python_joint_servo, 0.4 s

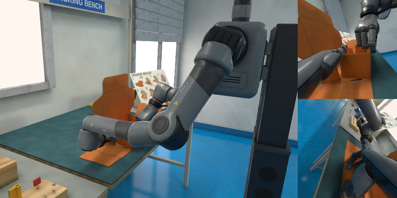R joints 26 41 -69 121 23 -53 11, 400 27 878, 13 -5 -99, 36 93 0, 13, tips 18 26 108, 26 66 109, 6 43 74, -13 40 67. L joints 15 32 -22 79 108 -69 -66, 484 109 843, -20 -59 -78, -38 78 -49, 26, tips 58 -104 74, 33 -140 101, 6 -153 101, -22 -145 96. Torso joints 750. Base. Camera -16 931 1299, 39 -89 -24, -91 -41 4
right.servo_j([0.446, 0.718, -1.203, 2.111, 0.406, -0.929, 0.186])
right.gripper.move(0.013)
right.move_thumb(0.018, 0.026, 0.108)
right.move_index(0.026, 0.066, 0.109)
right.move_middle(0.006, 0.043, 0.074)
right.move_ring(-0.013, 0.040, 0.067)
left.servo_j([0.262, 0.567, -0.378, 1.374, 1.885, -1.196, -1.153])
left.gripper.move(0.026)
left.move_thumb(0.058, -0.104, 0.074)
left.move_index(0.033, -0.140, 0.101)
left.move_middle(0.006, -0.153, 0.101)
left.move_ring(-0.022, -0.145, 0.096)
torso.move(0.750)
base.move(0.000, 0.000, 0.000)

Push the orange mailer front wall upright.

right.servo_j([0.486, 0.706, -1.187, 2.063, 0.465, -0.924, 0.165])
right.gripper.move(0.014)
right.move_thumb(0.017, 0.025, 0.107)
right.move_index(0.026, 0.068, 0.110)
right.move_middle(0.006, 0.044, 0.075)
right.move_ring(-0.013, 0.041, 0.067)
left.servo_j([0.287, 0.557, -0.392, 1.325, 1.882, -1.210, -1.126])
left.move_index(0.034, -0.142, 0.097)
left.move_ring(-0.022, -0.140, 0.102)
